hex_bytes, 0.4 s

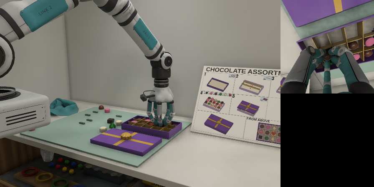R 82 350 1050, 0 100 0, 21 0 98, 22, tips 0 -20 146, 19 -6 147, 11 16 146, -11 15 146, -18 -6 147. Base. Camera 401, 0 21 98, 100 1 0

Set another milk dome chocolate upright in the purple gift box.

8007FF7F4800800800D6C8007BF81A8817E583485286482C7B886482C78C7D9834800800800
